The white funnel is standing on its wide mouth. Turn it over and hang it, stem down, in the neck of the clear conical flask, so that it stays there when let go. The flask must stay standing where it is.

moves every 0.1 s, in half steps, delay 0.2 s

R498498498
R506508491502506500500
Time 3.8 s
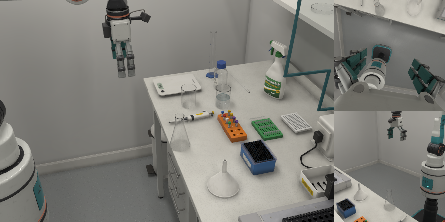C535 R463635508500600500524500403120e342570500

R518524478506516499500
R532544466512528498500
R545558457516540497500
R552568452518548497500
R556572449519550494500
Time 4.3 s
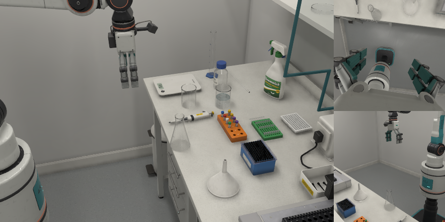C535 R470644501502600508504508400120e349570500

R554572450521552494500
R551570454524554496500
R551570458526556497500
R552568460528556499500
R550568462530554499500
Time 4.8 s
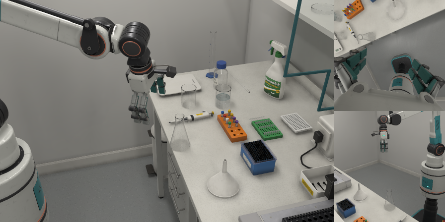C535 R486665489513596526455529416120e364571496

R549568465530554499500
R545566467533554500500
R545564469535554502500
R544564474537552503500
R543562478541552503500
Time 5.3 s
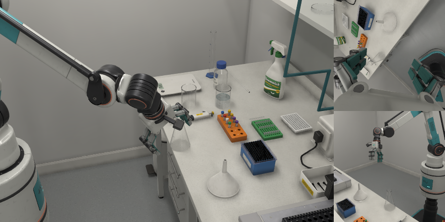C535 R500685479531584544421549463120e382577487

R541562480543550504500
R539562481544548506500
R540564487546546508500
R539564489550542509500
R537564493553540511500
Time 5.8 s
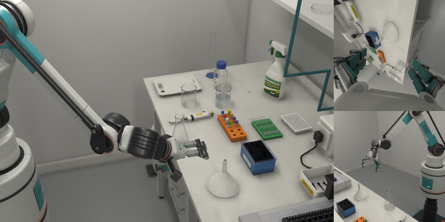C535 R513703474551565556415546525120e400589475

R536564498553538511500
R531562504553532511500
R528558509549526511500
R522548510538518509500
R516538511528510507500
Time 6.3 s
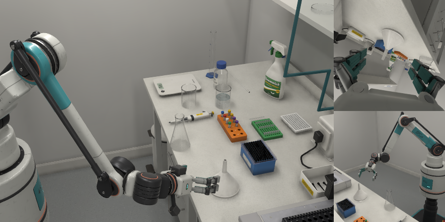C535 R523722473566541563428512568120e419610464

R510524510515504503500
R505514507
R501504504500500500500
hold
hold
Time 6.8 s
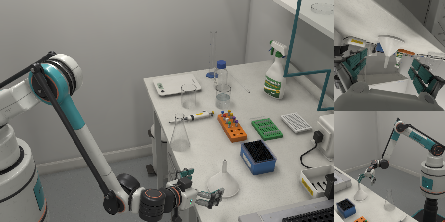C535 R526729475568534565431500572120e425619462

hold
hold
R496494501
hold
R496494503
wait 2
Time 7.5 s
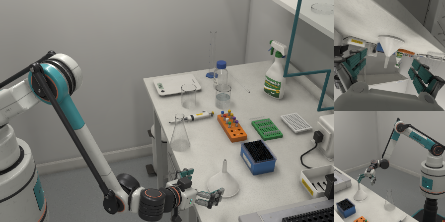C535 R526728475568534565431500572120e424618462

hold
R515514518
R535534534
R550542550
R557540555
R550530552
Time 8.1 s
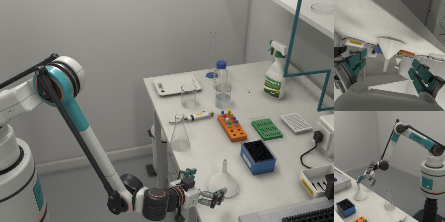C535 R532734480568534565431500572120e430625465

R540522543
R530514533
R523508524
R513502514
R504500509
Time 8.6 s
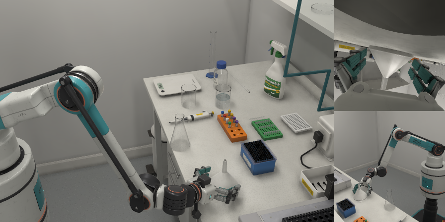C535 R544741492568534565431500572120e436633472

hold
R498498502
hold
hold
R498496500500500500487
hold
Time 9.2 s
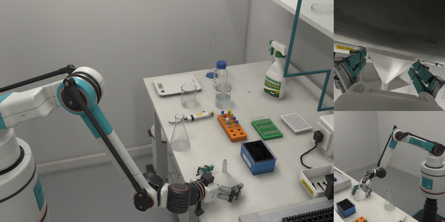C535 R545742494568534565431500572120e437634472

hold
hold
R498498502500500500491
hold
R498494502
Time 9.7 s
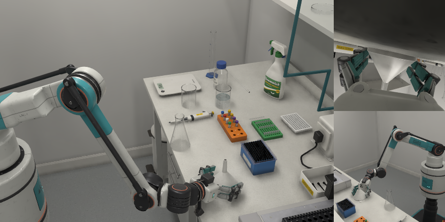C535 R545742494568534565431500572111e437634472

R496476503500500500505
R495454505498498500500
R492430510486496502500
R490414514471492507500
R484412521455486512500
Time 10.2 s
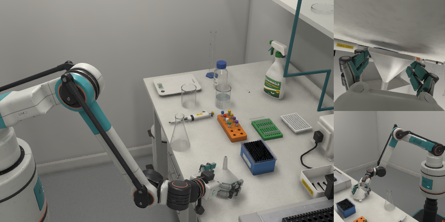C535 R545736494567536565430501571110e433625474

R480416526446480516500
R479422530442478517500
R477430531440476517500
R475436533440474515500
R474440535439474513500
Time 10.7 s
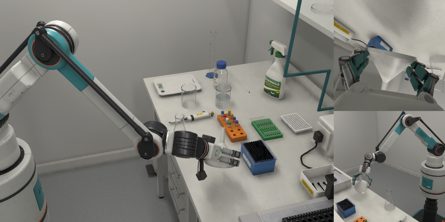C535 R541714500549572550417520553110e416598488

R474444537437474511500
R474446537437472509500
R472452538436472507500
R473456540436472506500
R473458540436472504500
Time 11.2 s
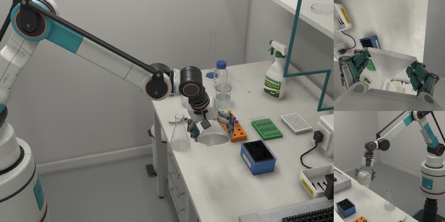C535 R534698510531594509406530513110e404588503

R475462541435472500500
R473466541434474496500
R473466541434476494500
R471470544435478489500
R473474543435480487500
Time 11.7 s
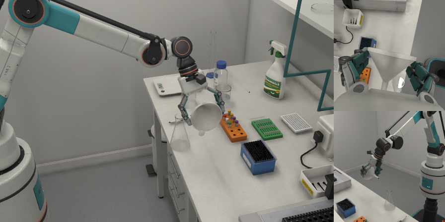C535 R526688520536584460408525470110e398586517

R472476546434482483500
R472478546435484479500
R470482546437486475500
R470488546436490471500
R470494548437496467500
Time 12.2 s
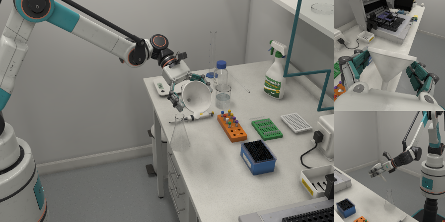C535 R519680533556541428419511442110e399590532

R470498548439500466500
R471506542445502467500
R474512533454504470500
R478518524469504477500
R483520519483502487500
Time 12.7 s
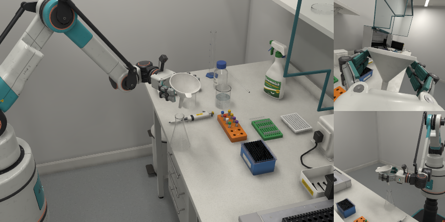C535 R511678546562480424423500437110e411611549

R488516512493500495500
R493510505
hold
hold
hold
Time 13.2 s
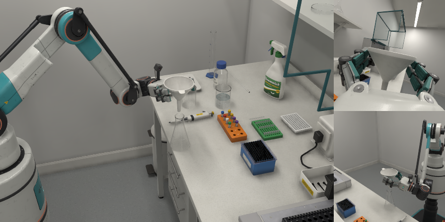C535 R508682551559466427422500438110e415618554

hold
R499498496
R499498494
R499498494
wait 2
R500508498
